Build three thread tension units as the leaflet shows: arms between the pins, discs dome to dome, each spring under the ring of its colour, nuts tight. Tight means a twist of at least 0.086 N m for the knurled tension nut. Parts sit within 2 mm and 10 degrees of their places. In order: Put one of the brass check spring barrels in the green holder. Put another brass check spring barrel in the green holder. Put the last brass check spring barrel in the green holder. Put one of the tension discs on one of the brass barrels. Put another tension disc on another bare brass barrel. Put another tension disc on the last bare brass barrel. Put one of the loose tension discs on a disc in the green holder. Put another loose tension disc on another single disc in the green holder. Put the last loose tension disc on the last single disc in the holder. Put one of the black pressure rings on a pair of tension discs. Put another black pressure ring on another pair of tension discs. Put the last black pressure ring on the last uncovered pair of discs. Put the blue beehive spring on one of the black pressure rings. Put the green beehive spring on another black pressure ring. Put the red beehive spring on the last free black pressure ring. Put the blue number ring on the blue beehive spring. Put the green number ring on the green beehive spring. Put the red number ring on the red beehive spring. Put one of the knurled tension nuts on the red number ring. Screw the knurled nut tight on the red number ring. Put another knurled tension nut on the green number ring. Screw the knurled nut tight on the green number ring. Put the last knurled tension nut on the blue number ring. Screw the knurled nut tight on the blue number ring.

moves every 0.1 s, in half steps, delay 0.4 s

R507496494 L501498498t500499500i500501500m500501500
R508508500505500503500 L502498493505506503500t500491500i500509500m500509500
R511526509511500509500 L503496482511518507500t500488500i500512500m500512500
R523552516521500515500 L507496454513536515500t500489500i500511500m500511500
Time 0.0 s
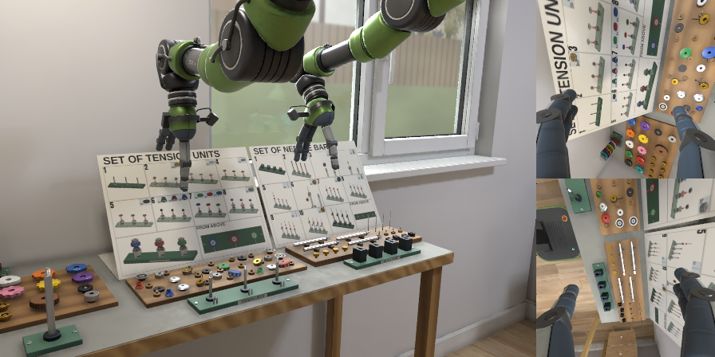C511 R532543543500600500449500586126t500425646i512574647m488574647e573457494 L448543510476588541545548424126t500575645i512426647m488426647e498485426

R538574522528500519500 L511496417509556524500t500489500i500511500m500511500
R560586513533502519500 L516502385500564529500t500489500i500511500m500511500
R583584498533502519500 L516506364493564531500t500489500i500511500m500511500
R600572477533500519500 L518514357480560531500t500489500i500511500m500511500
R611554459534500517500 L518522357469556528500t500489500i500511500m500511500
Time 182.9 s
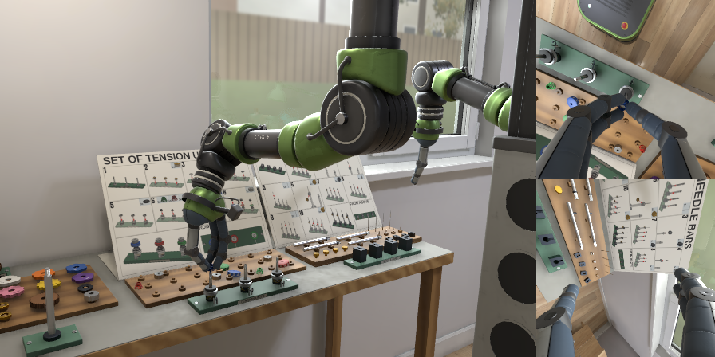C511 R590543559472572564460431560126t500425646i512574647m488574647e635508458 L473584467506600507440509421001t500509645i512490647m488491647e536510413

L501506498
L499510498
L500512500
L500512500
L502512499
L501512498
L501514498i500503498m500503499
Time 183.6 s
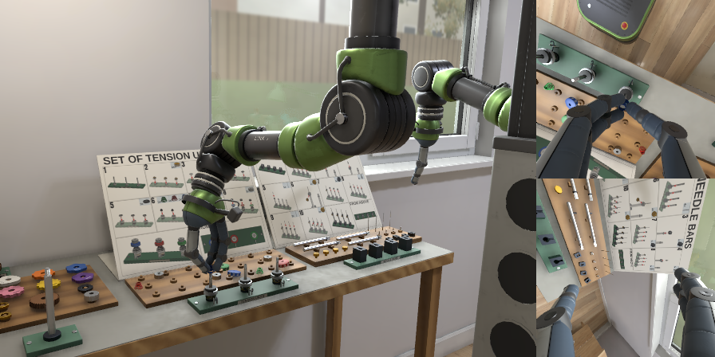C511 R590543559472572564460431560126t500425646i512574647m488574647e635508458 L473586467506600507440509421001t500509645i512490647m488492647e535510413

L501514498
L501514498
L500512500
L500512500
L502512499
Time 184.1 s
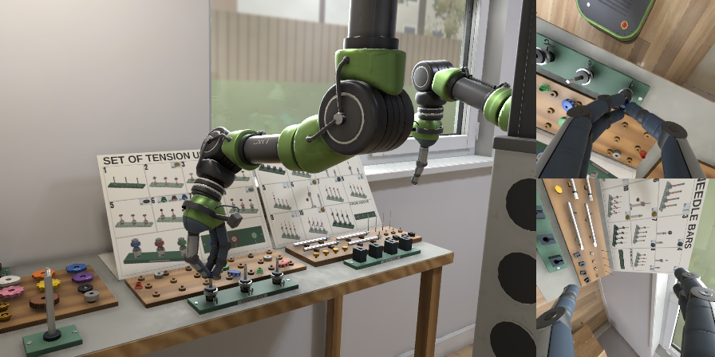C511 R590543559472572564460431560126t500425646i512574647m488574647e635508458 L473589467506600507440509421001t500509645i512491647m488492647e535510414

L501514498
L499514498
L499512498
L500512500
hold
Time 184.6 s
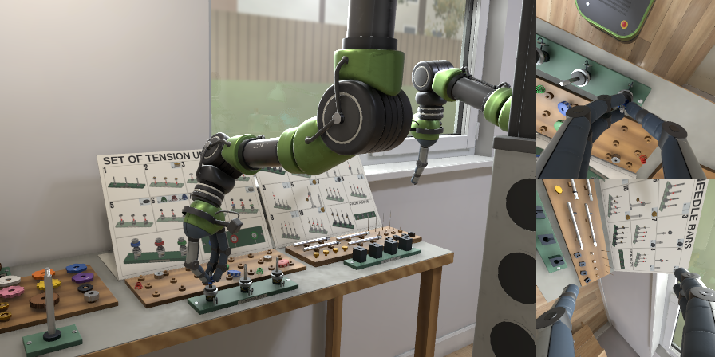C511 R590543559472572564460431560126t500425646i512574647m488574647e635508458 L473591467506600507440509421001t500509645i512491647m488492647e534510414

hold
hold
hold
Lt500498500i500501500m500502500
Lt500499500i500500501m500501500
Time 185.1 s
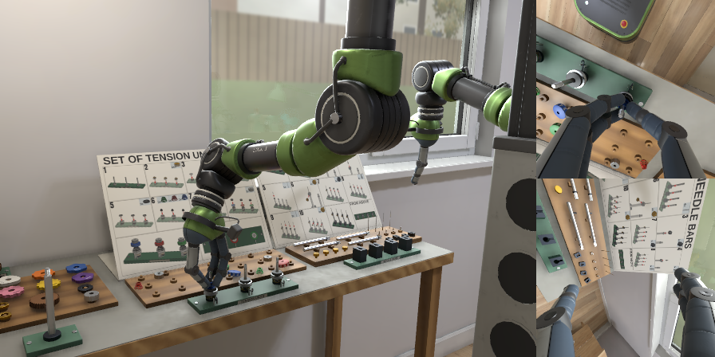C511 R590543559472572564460431560126t500425646i512574647m488574647e635508458 L473593467506600507440509421001t500509645i512491647m488492647e534510415

Lt500502500i500498500m500498500
Lt500503500i500497500m500497500
Lt500504500i500495500m500495500
Lt500509500i500491500m500491500
Lt500509500i500489500m500490500
Li500493500m500493500
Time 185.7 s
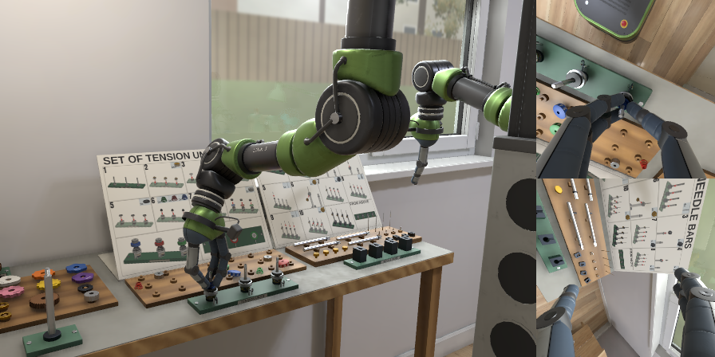C511 R590543559472572564460431560126t500425646i512574647m488574647e635508458 L473593467506600507440509421005t500511646i512489647m488490647e534510415

Li500497500
hold
L501494498i500501500
L501484496
L501468496
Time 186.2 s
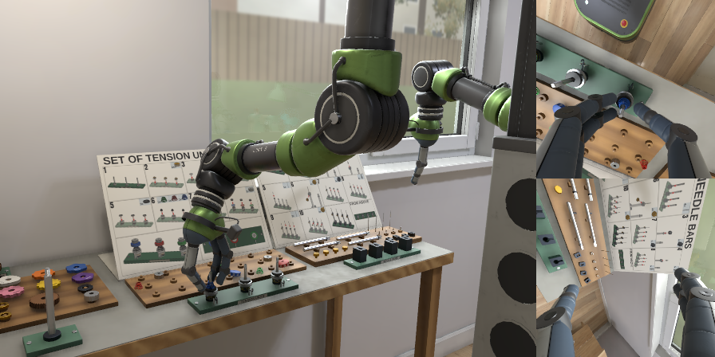C511 R590543559472572564460431560126t500425646i512574647m488574647e635508458 L473593467506600507440509421024t500521646i512479647m488480647e534510415

L501448496501498502500
L513444515499492502500
L534458546497482503500
L554478576495474504500
L565494593495472504500
L571504600497474505500
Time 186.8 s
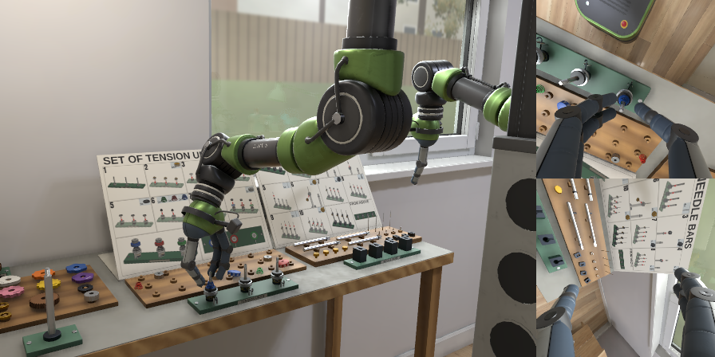C511 R590543559472572564460431560126t500425646i512574647m488574647e635508458 L473587467505600507440509420024t500521646i512480647m488480647e535510413

L573510599502476506500
L573518599504478505500
L570526596503476503500
L563534588498478501500
L551540573493480498500
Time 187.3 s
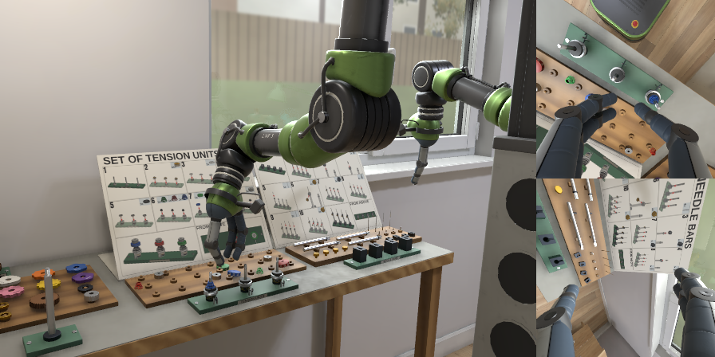C511 R590543559472572564460431560126t500425646i512574647m488574647e635508458 L485585484500600505455505411024t500521646i512480647m488480647e530509422

L536540552491484497500
L522536531493490496500
L512526513495496497500
L505514503
L502506499498500499500
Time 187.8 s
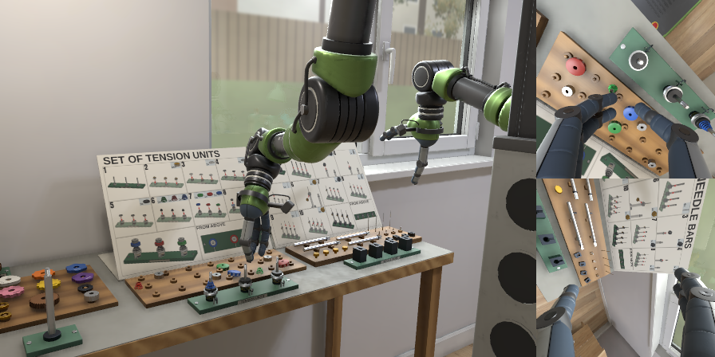C511 R590543559472572564460431560126t500425646i512574647m488574647e635508458 L496592501498600503468502405024t500521646i512480647m488480647e526507438

L500500500
hold
hold
Lt500495500i500505500m500505500
L501504498t500494500m500506500
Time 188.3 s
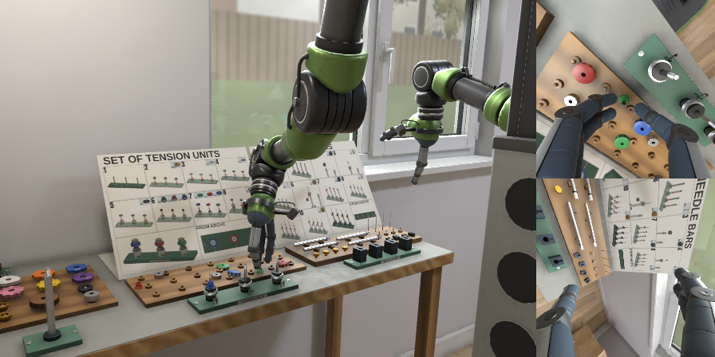C511 R590543559472572564460431560126t500425646i512574647m488574647e635508458 L498595503500600500470500405024t500521646i512480647m488480647e525505444

L501508498t500497500i500502500m500502500
L501512498t500496499i500504499m500504499
L501514498t500499500i500502500m500502500
L501514498
L501514498
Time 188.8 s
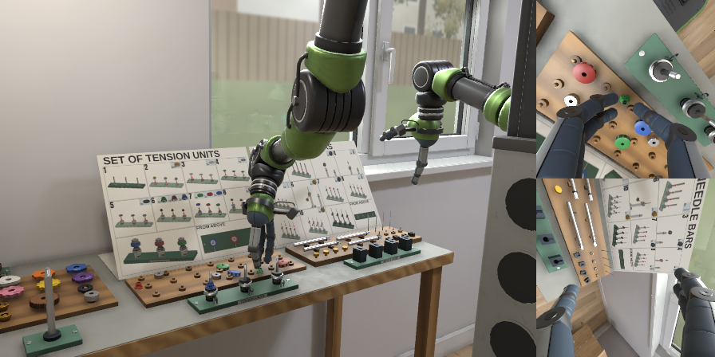C511 R590543559472572564460431560126t500425646i512574647m488574647e635508458 L498596503500600500470499405016t500517646i512484647m488484647e525505444

L499514498
L499512498
L499508498
hold
hold
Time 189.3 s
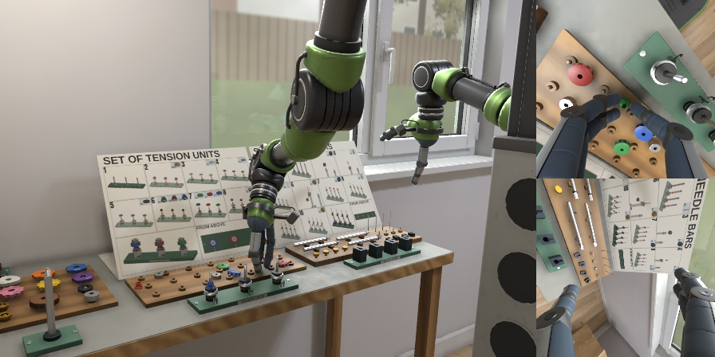C511 R590543559472572564460431560126t500425646i512574647m488574647e635508458 L498599503500600500470499405012t500515646i512486647m488486647e525504446

hold
Lt500494500i500505500m500506500
hold
Li500506500
Lt500493499i500506499m500506499
Lt500495499i500503499m500501499
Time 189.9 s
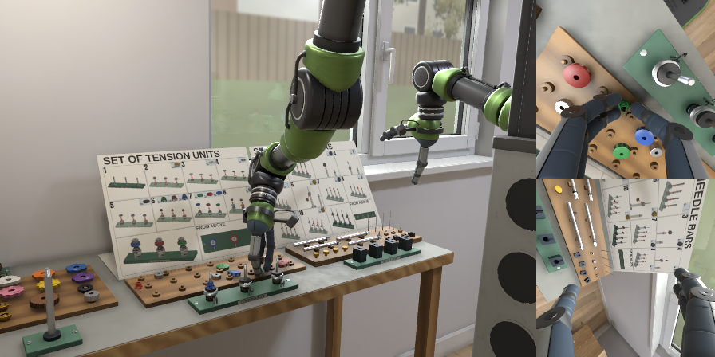C511 R590543559472572564460431560126t500425646i512574647m488574647e635508458 L498600503500600500470499405011t500515646i512486647m488487647e524504447

Lt500495498m500503499
hold
Lt500494498i500503499m500504499
Lt500495498
L502500499m500503499
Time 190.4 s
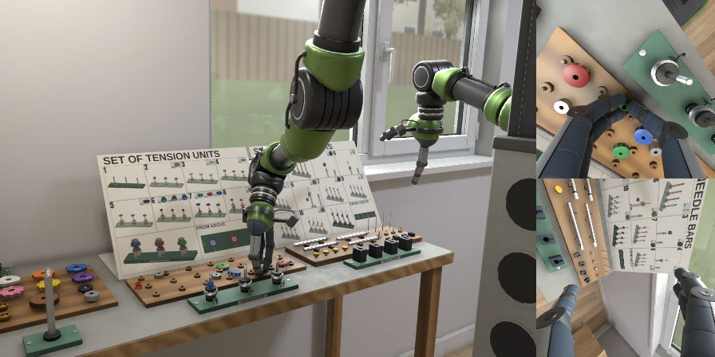C511 R590543559472572564460431560126t500425646i512574647m488574647e635508458 L498600503500600499470499405003t500511647i512491647m488492647e524504447

L502498499
L502494499
L500490500
L499482498
L501472498502502499500
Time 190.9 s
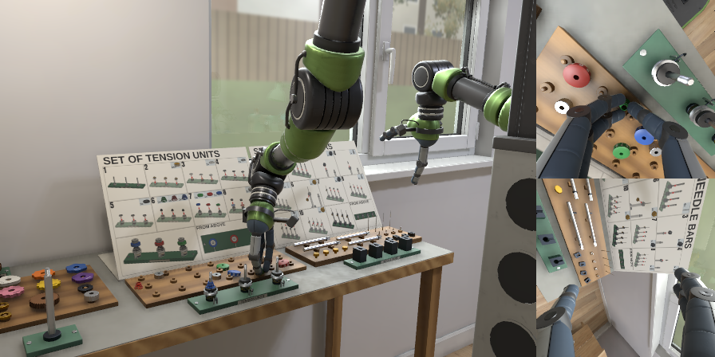C511 R590543559472572564460431560126t500425646i512574647m488574647e635508458 L498600503500600500470499405002t500511646i512491647m488493647e524504446

L503462495502508499500
L504456493502514499500
L506452486504524499500
L511452480504530499500
L516454470505538496500
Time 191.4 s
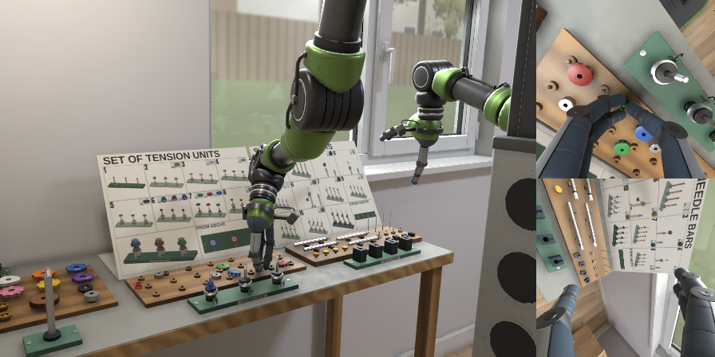C511 R590543559472572564460431560126t500425646i512574647m488574647e635508458 L498597503500600500470500405000t500510646i512491647m488494646e525505444

L521458465505542496500
L523464458505544496500i500505498m500501500
L527472457505546496500
L524482455505546496500
L524490460505544496500
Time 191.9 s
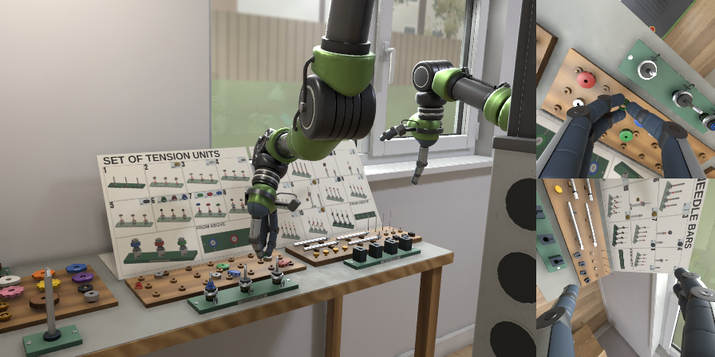C511 R590543559472572564460431560126t500425646i512574647m488574647e635508458 L500588500502600503453503412000t500510646i512491647m488494646e529508432

L518496468505538496500
L514500477503532497500
L509502483503522497500
L507504488
L504502493502506499500
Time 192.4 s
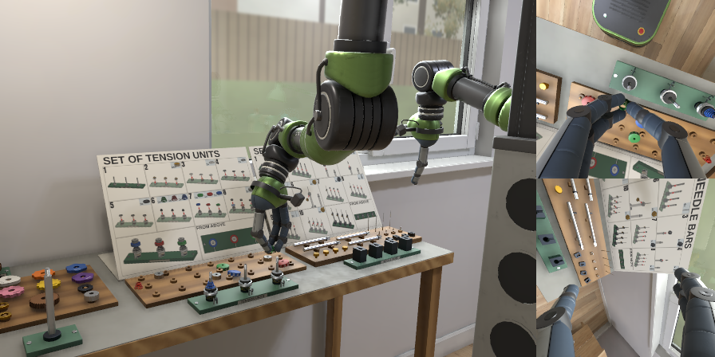C511 R590543559472572564460431560126t500425646i512574647m488574647e635508458 L504583492505600505428508431000t500510646i512491647m488494647e533510418

hold
hold
hold
L501500498
L502502499
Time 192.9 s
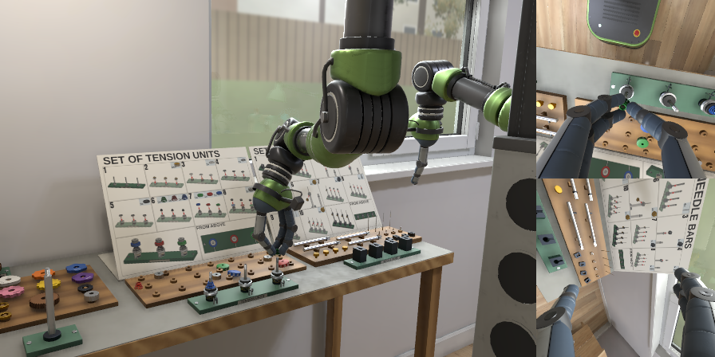C511 R590543559472572564460431560126t500425646i512574647m488574647e635508458 L506584489508600506420510441000t500510646i512491647m488494647e534510414

L502506499
L502510499
L502512499
L501512498
L501512498
L501512498
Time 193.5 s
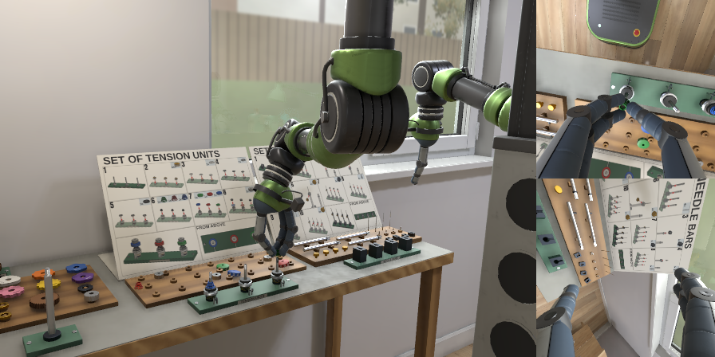C511 R590543559472572564460431560126t500425646i512574647m488574647e635508458 L506585489508600506420510441000t500510646i512491647m488494647e534510414

L499512498
L500512500
L500512500
L502512499500500500500
L502512499
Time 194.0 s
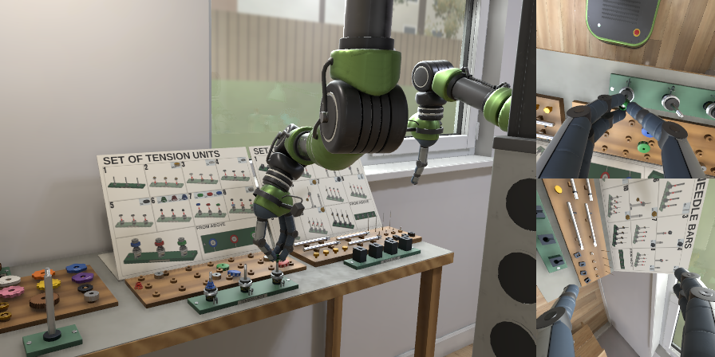C511 R590543559472572564460431560126t500425646i512574647m488574647e635508458 L506588489508600506420510441000t500510646i512491647m488494647e534510414

L502514499
L500514500
L500514500
L499512498
L501512498
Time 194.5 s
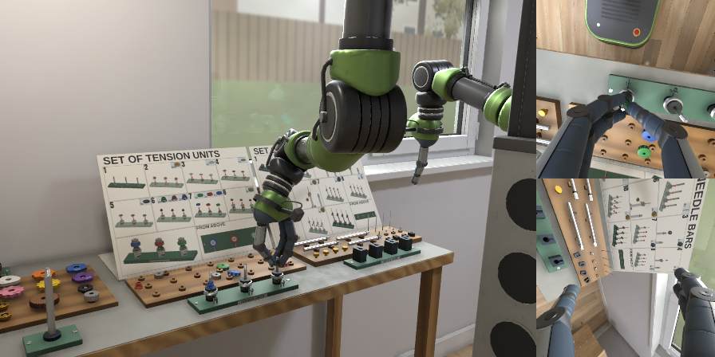C511 R590543559472572564460431560126t500425646i512574647m488574647e635508458 L506590489508600506420510441000t500510646i512491647m488494647e533510415

L501510498
hold
hold
hold
Lt500497499
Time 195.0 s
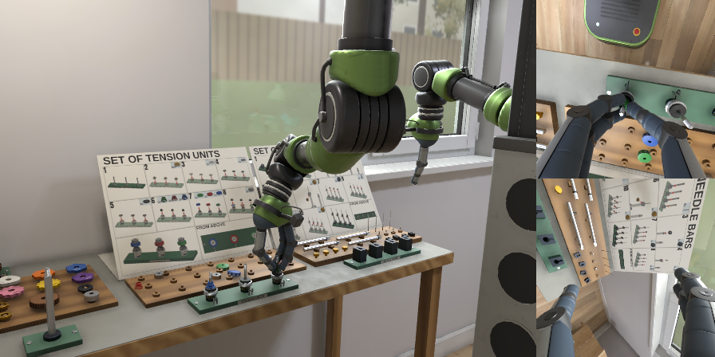C511 R590543559472572564460431560126t500425646i512574647m488574647e635508458 L506593489508600506420510441000t500510646i512491647m488494647e533510416

Lt500499500i500502499
Lt500501500i500499500m500499500
Lt500502500i500498500m500498500
Lt500503500i500497500m500496500
Lt500504500i500496500m500495500
Lt500509500i500490500m500487500
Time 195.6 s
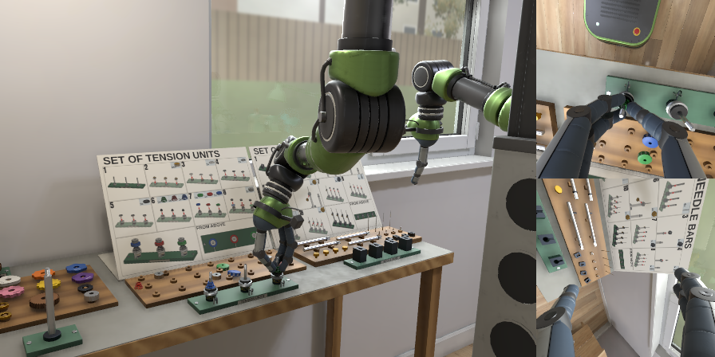C511 R590543559472572564460431560126t500425646i512574647m488574647e635508458 L506593489508600506420510441001t500510646i512491647m488494647e533510416

Li500490500m500486500
Li500494499m500491500
hold
hold
L499492498
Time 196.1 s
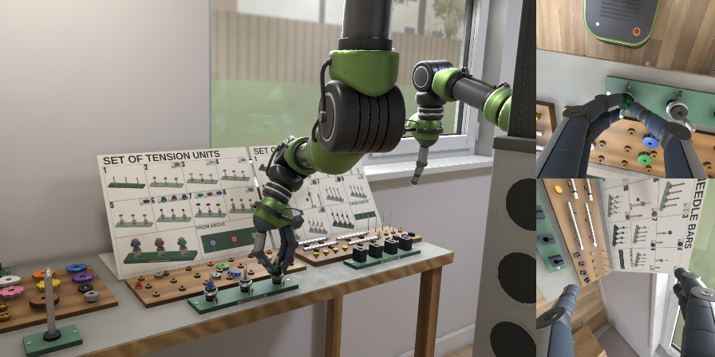C511 R590543559472572564460431560126t500425646i512574647m488574647e635508458 L506593489508600506420510441014t500517646i512484647m488486646e533510416

L499480498
L495462497500502500500
L486444496498506501500
L458446492499514502500
L421462488497522505500
L391482482497526505500
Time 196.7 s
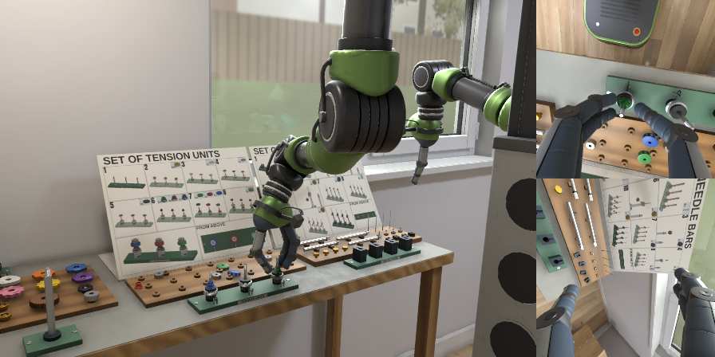C511 R590543559472572564460431560126t500425646i512574647m488574647e635508458 L506591489508600506420510441023t500521646i512480646m488480646e533510415

L373494481497528505500
L367500481497526505500
L365504481498524507500
L366506483498522507500
L367508481498520507500
